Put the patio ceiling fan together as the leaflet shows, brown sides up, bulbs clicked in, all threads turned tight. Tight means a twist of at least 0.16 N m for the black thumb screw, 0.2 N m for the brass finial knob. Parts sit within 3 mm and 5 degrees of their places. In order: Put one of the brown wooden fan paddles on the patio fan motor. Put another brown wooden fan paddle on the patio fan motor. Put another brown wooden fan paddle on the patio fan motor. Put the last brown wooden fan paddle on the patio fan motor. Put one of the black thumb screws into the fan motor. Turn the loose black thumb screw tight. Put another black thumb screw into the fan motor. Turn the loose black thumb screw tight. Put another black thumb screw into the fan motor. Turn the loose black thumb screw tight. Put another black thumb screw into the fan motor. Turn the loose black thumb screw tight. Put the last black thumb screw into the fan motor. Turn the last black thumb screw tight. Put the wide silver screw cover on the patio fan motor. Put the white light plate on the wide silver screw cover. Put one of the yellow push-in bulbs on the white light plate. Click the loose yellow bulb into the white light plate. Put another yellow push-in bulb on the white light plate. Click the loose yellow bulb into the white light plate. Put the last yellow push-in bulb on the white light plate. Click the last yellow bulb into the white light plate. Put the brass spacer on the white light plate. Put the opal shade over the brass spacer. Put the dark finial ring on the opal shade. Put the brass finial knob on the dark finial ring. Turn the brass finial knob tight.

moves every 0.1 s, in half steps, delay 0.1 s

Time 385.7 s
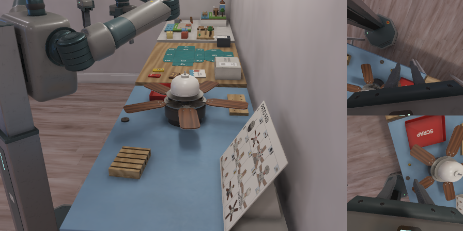C525 R445598673500600500588500452060e496545608 L396593693500600500457500590034e317533723

hold
hold
hold
R499524483500498500500
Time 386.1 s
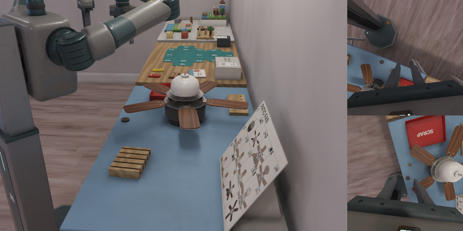C525 R445598674500600500588500452060e497545608 L396593693500600500457500590034e318532723

R496554473
R496596458500496500500
R494624445500494500503
R494642436500492500500
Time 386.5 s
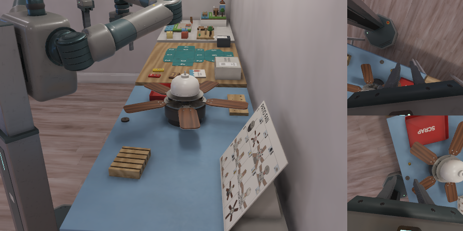C525 R445608670501600500588499453060e499550606 L396593693500600500457500590034e318532723

R492648431501492502504
R491650429501492502500
R489652430500492500500
R490652432500492500500
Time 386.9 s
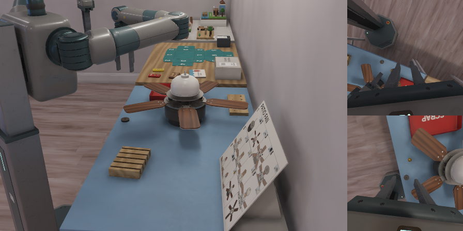C525 R444633659500600500590500457064e506564602 L396593693500600500457500590034e318532723

R490652432500492500500
R492650431500492500500
R493644433500492500503
R493622443501492502500
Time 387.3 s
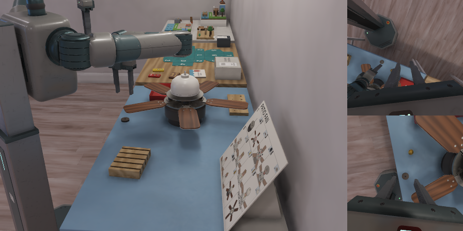C525 R443658648501600500592499461064e509581597 L396593693500600500457500590034e318532723

R493594457
R496556473
R497528484500498500500
R499508494
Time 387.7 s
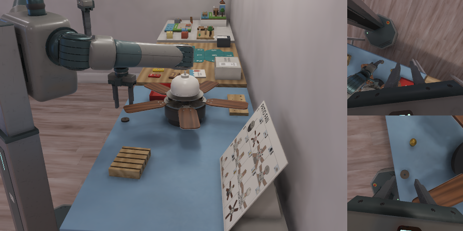C525 R442673642500600500593500464067e510593592 L396593693500600500457500590034e318532723

hold
hold
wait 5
R500520504
R500542509
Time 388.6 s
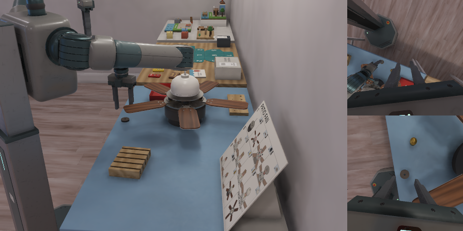C525 R442673642500600500594500465067e510594592 L396593693500600500457500590034e318532723

R500562509e486534507
R499568507
R499562503
R500550500
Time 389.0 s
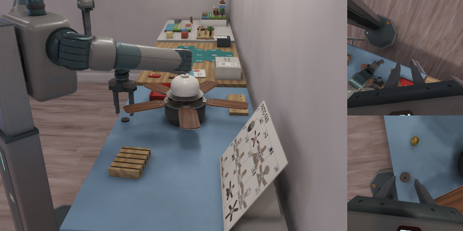C525 R442682643500600500594500465067e508599593 L396593693500600500457500590034e318533723

R499530498
R501514497
hold
hold
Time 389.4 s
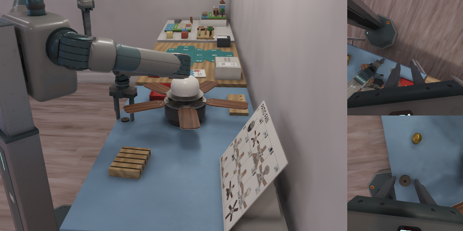C525 R442688644500600500594500465067e507603592 L396593693500600500457500590034e318533723

hold
R499498498500500500460
R499498498500500500460
R499498498500500500460
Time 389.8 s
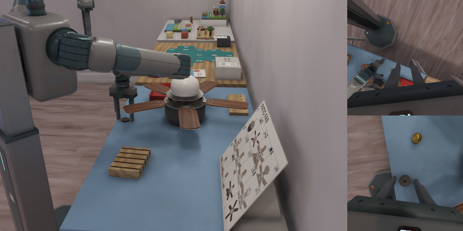C525 R442689644500600500594500465049e507603592 L396593693500600500457500590034e318533723

R499498498500500500462
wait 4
R501494497
R501470497
R501438497
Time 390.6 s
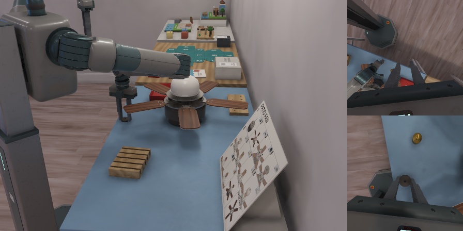C525 R442688644500600500594500465038e507603592 L396593693500600500457500590034e318533723

R505406497500504500500
R516384497500508500500
R538370496500518500500e530410484
R565362496500528500500
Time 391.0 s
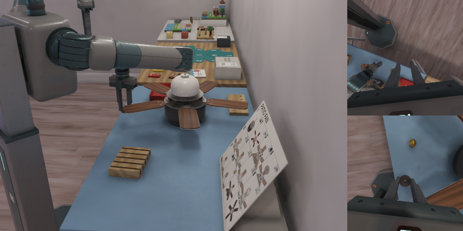C525 R443673644500600500593500462038e509596592 L396593693500600500457500590034e318533723

R589362496500538500500
R606368494500544500500
R616376494500550500500
R624382495500552500500
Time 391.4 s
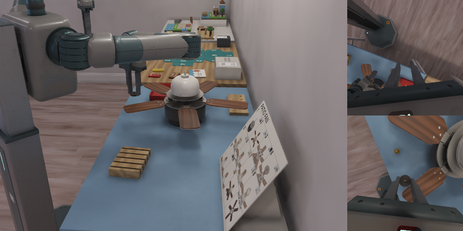C525 R458651644500600501582500443038e516580584 L396593693500600500457500590034e318532723

R628388495500556500500
R634394494499558498500
R637398495499560498500
R641402493499560498500
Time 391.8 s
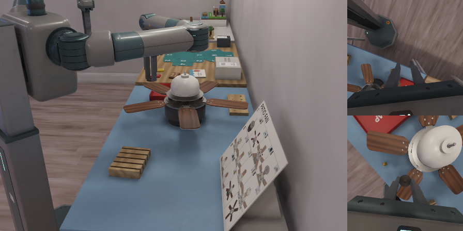C525 R479633643500600500561500420038e522569572 L396593693500600500457500590034e318533723

R643410494500560500500
R641420493500560500500e506454457
R621444494500552500500
R595470495499542498500
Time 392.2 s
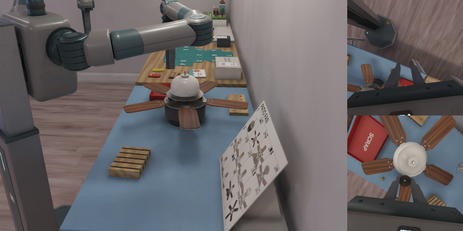C525 R502619643499600500530500405038e525561562 L396593693500600500457500590034e317533723

R559488494
R530496497501512497500
hold
hold
